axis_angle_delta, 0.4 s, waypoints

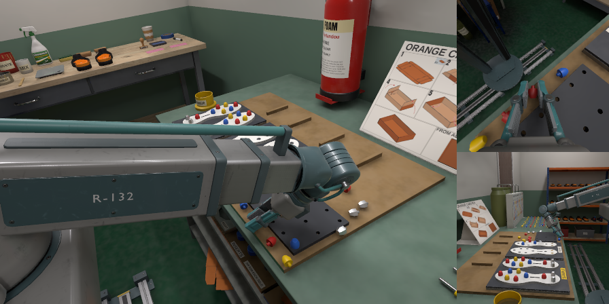R 454 60 33, -55 44 -71, 63 78 0, 17. Base. Camera 252 -359 525, 31 78 -54, 89 -44 -12

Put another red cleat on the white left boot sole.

position: 1.9 0.0 2.1; rotation: -0.09 -0.72 -0.69 3.1; gripper: 0.0
